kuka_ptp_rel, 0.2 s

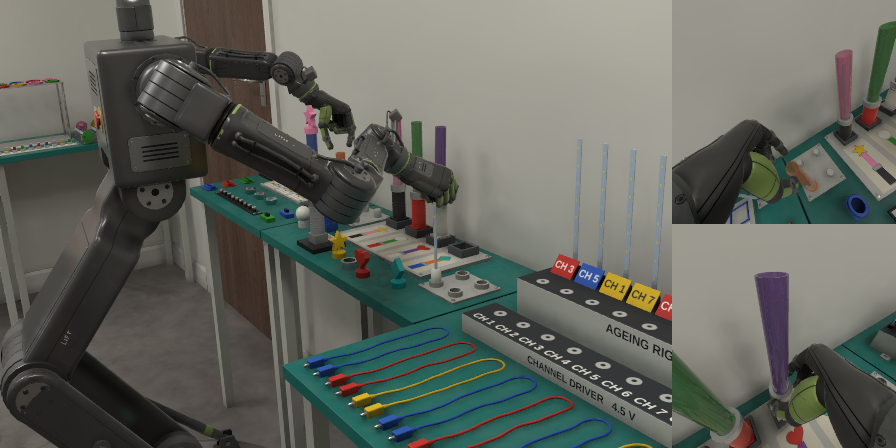R joints 53 21 -67 89 10 -73 118, 617 -49 864, 40 45 -80, 74 -67 0, 18, tips 15 24 124, 15 69 125, 7 43 71, -10 40 63, -21 39 56. L joints 86 67 -92 111 63 -53 59, 515 270 945, 1 -21 -98, -100 -5 0, 21, tips 15 -21 125, 16 -71 126, 6 -43 75, -10 -40 66, -21 -39 60. Torso joints 413. Base. Camera -184 -1518 1352, 34 89 -31, 93 -37 -6

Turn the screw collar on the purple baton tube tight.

R: PTP_REL {A1 0.03, A2 -11.38, A3 1.52, A4 -9.02, A5 -8.69, A6 -17.89, A7 13.57}
R: GRIP(2.8)
R: SET_thumb({thumb_x -0.1, thumb_y -2.2, thumb_z 0.4})
R: SET_index({index_x -0.2, index_y 2.3, index_z 0.7})
R: SET_middle({middle_x 0.0, middle_y 0.0, middle_z -1.1})
R: SET_ring({ring_x 0.0, ring_y 0.0, ring_z -1.2})
R: SET_little({little_x 0.3, little_y 0.5, little_z -1.7})
L: PTP_REL {A1 0.07, A2 -0.02, A3 0.03, A4 0.05, A5 0.03, A6 -0.11, A7 0.03}
